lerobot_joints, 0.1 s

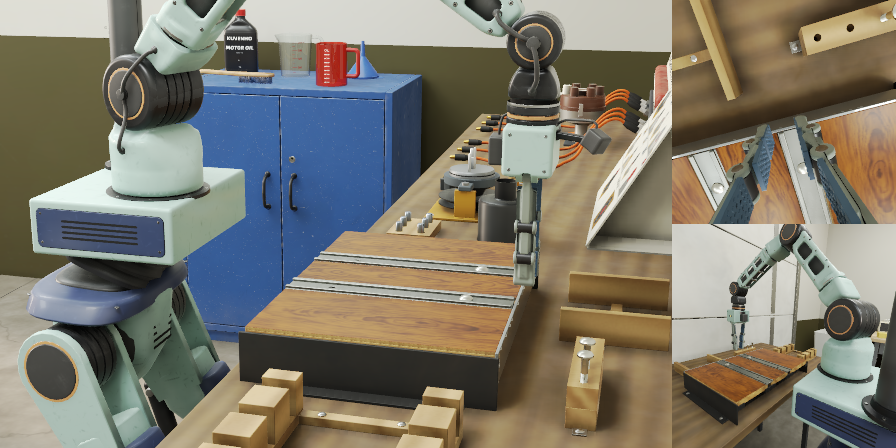R joints 19 38 17 89 -13 55 2, 571 -68 121, 0 1 -100, 0 -100 -1, 27. Torso joints 388. Base. Camera 712 -1355 521, -28 92 -26, 96 29 0
{"j1.pos": 19.4, "j2.pos": 37.9, "j3.pos": 17.3, "j4.pos": 89.4, "j5.pos": -12.5, "j6.pos": 54.6, "j7.pos": 1.6, "grip.pos": 20, "t1.pos": 387.6, "forward.pos": 0.0, "left.pos": 0.0, "turn_left.pos": 0.0}

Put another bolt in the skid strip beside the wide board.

{"j1.pos": 21.8, "j2.pos": 42.0, "j3.pos": 16.5, "j4.pos": 81.3, "j5.pos": -12.7, "j6.pos": 58.2, "j7.pos": -2.8, "grip.pos": 20, "t1.pos": 387.6, "forward.pos": 0.0, "left.pos": 0.0, "turn_left.pos": 0.0}
